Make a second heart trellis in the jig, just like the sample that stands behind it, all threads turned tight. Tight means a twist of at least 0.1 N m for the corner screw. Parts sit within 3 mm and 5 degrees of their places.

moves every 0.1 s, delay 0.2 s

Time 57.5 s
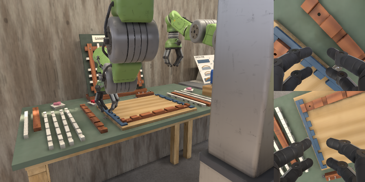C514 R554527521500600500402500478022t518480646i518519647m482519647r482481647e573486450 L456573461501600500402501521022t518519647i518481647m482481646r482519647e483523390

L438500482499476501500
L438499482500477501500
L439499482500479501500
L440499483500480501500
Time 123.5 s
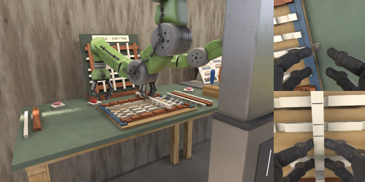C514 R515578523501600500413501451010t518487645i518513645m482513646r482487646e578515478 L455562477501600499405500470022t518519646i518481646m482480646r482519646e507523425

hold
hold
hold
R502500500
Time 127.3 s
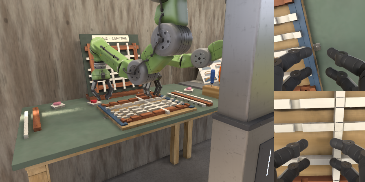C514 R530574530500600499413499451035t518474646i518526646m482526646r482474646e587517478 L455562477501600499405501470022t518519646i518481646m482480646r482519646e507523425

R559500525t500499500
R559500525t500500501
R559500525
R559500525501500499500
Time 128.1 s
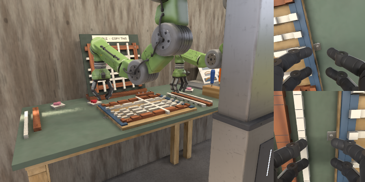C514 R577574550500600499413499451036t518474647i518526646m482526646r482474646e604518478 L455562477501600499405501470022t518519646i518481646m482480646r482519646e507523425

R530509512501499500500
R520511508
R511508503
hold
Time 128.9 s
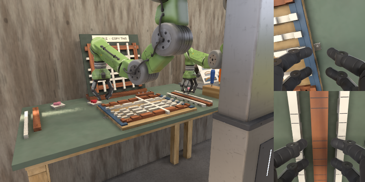C514 R591578556500600500413500451036t518474647i518526646m482526646r482474646e607519480 L455562477501600499405500470022t518519646i518481646m482480646r482519646e507523425

hold
R500499499
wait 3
R500509499500501499500
R500517499
R500519498
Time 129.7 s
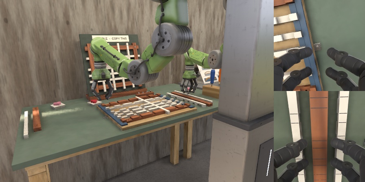C514 R590578556500600500413500451036t518474647i518526646m482526646r482474646e607519480 L455562477501600499405500470022t518519646i518481646m482480646r482519646e507523425

R501514499
R501511499
R501507499t500503500i500498501m500498501r500502501
R500504499t500505500i500496501m500496501r500504501
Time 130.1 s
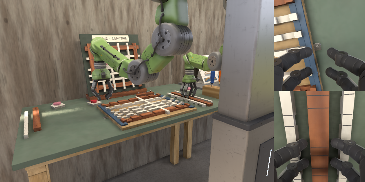C514 R590586556501600500413501451036t518474647i518526646m482526646r482474646e607521480 L455562477501600499405500470022t518519646i518481646m482480646r482519646e507523425

R500502499t500505500i500496500m500496500r500504500
Rt500504500i500495500m500495500r500506500
Rt500506498i500491497m500491497r500508497
Rt500513495i500482494m500482494r500517494
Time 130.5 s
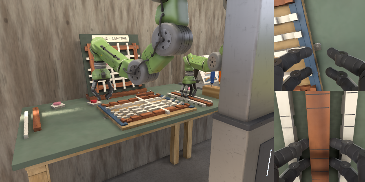C514 R590588556501600500413501451028t518478647i518522647m482522647r482478647e607521480 L455562477501600499405500470022t518519646i518481646m482480646r482519646e507523425

Rt500517493i500477490m500477490r500523490
Rt500515494i500479492m500479492r500521492
Rr500520492
Ri500479492m500479492
R501497500r500521492
R501494500
R500486499
R499478498500499500500
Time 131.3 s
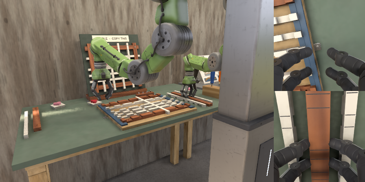C514 R590588556501600500413501451026t518479646i518522646m482521646r482479646e607521480 L455562477501600499405500470022t518519646i518481646m482480646r482519646e507523425

R496473497500495500500
R492474494500489500500
R488480492499480500500
R485487490499473500500
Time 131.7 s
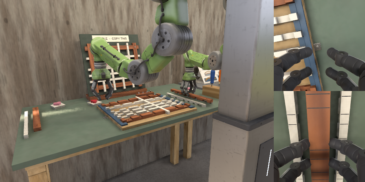C514 R590580555501600500414501449026t518479646i518522646m482521646r482479646e607519480 L455562477501600499405500470022t518519646i518481646m482480646r482519646e507523425

R485493490499468500500
R485496490500467500500
R487497491500467500500
R488497491499467501500
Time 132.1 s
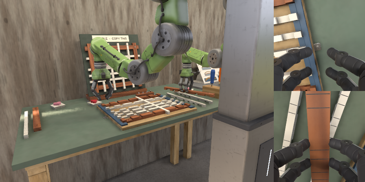C514 R583574552501600500442500419026t518479646i518522646m482521646r482479646e605517477 L455562477501600499405500470022t518519646i518481646m482480646r482519646e507523425

R488497492499467501500
R488499491500467501500
R488500492500467500500
R489499492500467500500
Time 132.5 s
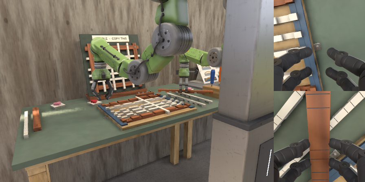C514 R579573549500600500479500402026t518479646i518522646m482521646r482479646e605515476 L455562477501600499405500470022t518519646i518481646m482480646r482519646e507523425

R489499492500466500500
R489499492500466500500
R489499492500467501500e498494498
R489499492500467501500e498494498
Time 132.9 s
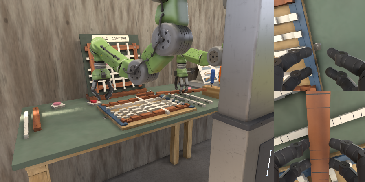C514 R573573545501600500533499406026t518479646i518522646m482521646r482479646e604514474 L455562477501600499405500470022t518519646i518481646m482480646r482519646e507523425

R489499492500467501500e498494498 Le500500500
R489500492500467500500
R489500492500467500500
R489499492500467500500
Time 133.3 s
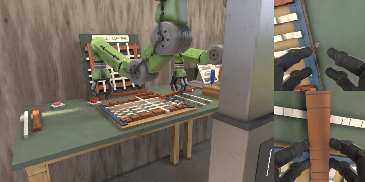C514 R569573543500600500568500427026t518479646i518522646m482521646r482479646e603512473 L455562477501600499405500470022t518519646i518481646m482480646r482519646e507523425

R488499492500467501500
R488500491500467501500
R488501491500467500500
R488500491500467500500
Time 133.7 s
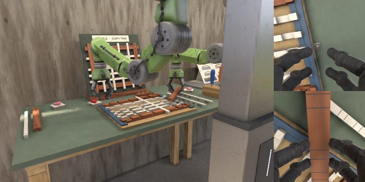C514 R563573539500600500596500472026t518479646i518522646m482521646r482479646e602510472 L455562477501600499405500470022t518519646i518481646m482480646r482519646e507523425

R486500491500468501500
R486501491500469501500
R487503491500472500500
R488504492500476500500
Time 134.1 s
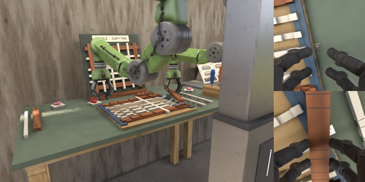C514 R557574536500600500598500519026t518479646i518522646m482521646r482479646e600509472 L455562477501600499405500470022t518519646i518481646m482480646r482519646e507523425

R490506492500484501500
R492508493500491501500
R496506496500496500500
hold
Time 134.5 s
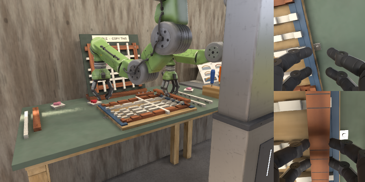C514 R553576533500600500589500545026t518479646i518522646m482521646r482479646e599509472 L455562477501600499405500470022t518519646i518481646m482480646r482519646e507523425

hold
R501500499
hold
R501501499500500501500
R501502499501500501500
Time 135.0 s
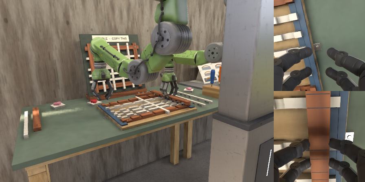C514 R551578532500600500587500549026t518479646i518522646m482521646r482479646e599510472 L455562477501600499405500470022t518519646i518481646m482480646r482519646e507523425

R501503499501500501500
R501503500
R501504500
R500506500
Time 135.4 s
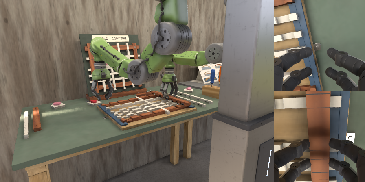C514 R551579532499600501587500549026t518479646i518522646m482521646r482479646e599511471 L455562477501600499405500470022t518519646i518481646m482480646r482519646e507523425

R500506499
R501505499
R501505499
R501506500
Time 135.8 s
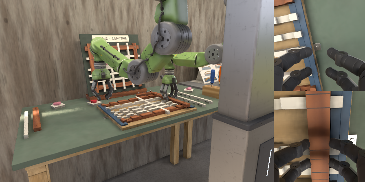C514 R551582532499600501587500549026t518479646i518522646m482521646r482479646e599512471 L455562477501600499405500470022t518519646i518481646m482480646r482519646e507523425

R501506500
R501506499t500516494
R501504499
hold
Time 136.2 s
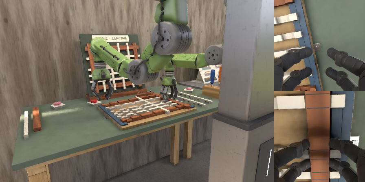C514 R551584533499600501587500549026t518479646i518521646m482521646r482479646e599512471 L455562477501600499405500470022t518519646i518481646m482480646r482519646e507523425

hold
Rt500512495i500483494m500483494r500516494
Rt500504499i500494499m500494499r500506499
Rt500499500i500501500m500501500r500499500
Rt500499500r500499500
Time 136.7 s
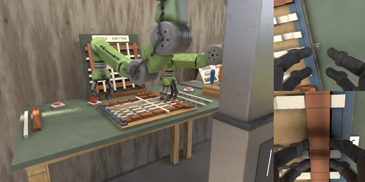C514 R551584533500600501587500549027t518478646i518521646m482521646r482479646e599512472 L455562477501600499405500470022t518519646i518481646m482480646r482519646e507523426

R501503499t500499499i500502500m500502500r500499499
Rt500499500i500503501m500503501r500499500
Rt500496500i500506501m500506501r500496500
Rt500495500i500508501m500508501r500495500
Rt500496500i500509501m500509501r500496500
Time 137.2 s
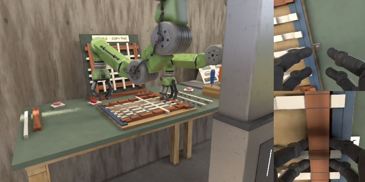C514 R551584533499600501587500549031t518475646i518523645m482523645r482476646e599512472 L455562477501600499405500470022t518519646i518481646m482480646r482519646e507523426

Ri500509501m500509502
Rm500509502
Ri500507502
R503502499m500508502
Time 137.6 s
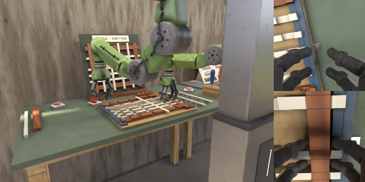C514 R551584533499600501587500549040t518472646i518528646m482527645r482472646e599512472 L455562477501600499405501470022t518519646i518481646m482480646r482519646e507523425

hold
R503500499m500507502
R503492499i500503501m500506502
R504482499500501501500t500502500i500499500m500500501r500502500
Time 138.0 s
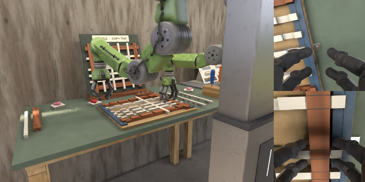C514 R551583533499600501587500549044t518472646i518532647m482531647r482472646e599512472 L455562477501600499405501470022t518519646i518481646m482480646r482519646e507523425

R509477503500509501500t500504500i500490499m500489499r500504500
R516480507500520500500t500504500i500487499m500486498
R522487511500530500500t500504500i500489499m500488499r500504500
R525492513499537500500t500504501i500495500m500494500r500504501
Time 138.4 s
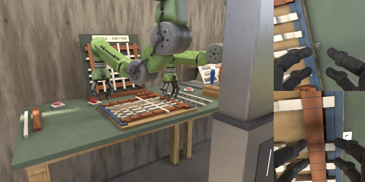C514 R555576534499600501593501537035t518475646i518526647m482527647r482475646e601510471 L455562477501600499405500470022t518519646i518481646m482480646r482519646e507523425

R525497513499541500500t500504500i500497500m500496500r500504500e504499504 Le499501501
R524498513500542500500t501500500i500499500m500499500r500501500
R523500511500542499500t500505499i500491498m500492498r500507498
R522499510500543499500t500502500i500499500m500499500r500502500
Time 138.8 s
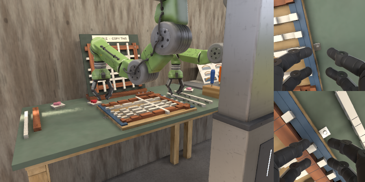C514 R564574539499600501598502482025t518479647i518520647m482520647r482478647e603510471 L455562477501600499405501470022t518519646i518481646m482480646r482519646e507524426

R520499510500543500500t500504499i500496499m500495499r500505499
R520500509500542500500t500499501i500503501m500503501r500499501
R520500510500542500500
R520499510500542500500
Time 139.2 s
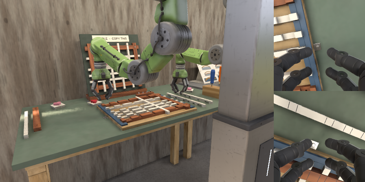C514 R573574544499600501570501429019t518482646i518517646m482516646r482482646e605513472 L455562477501600499405500470022t518519646i518481646m482480646r482519646e507524425

R520499510499542500500
R521500510499542500500
R521500510500543500500
R521500509500542500500
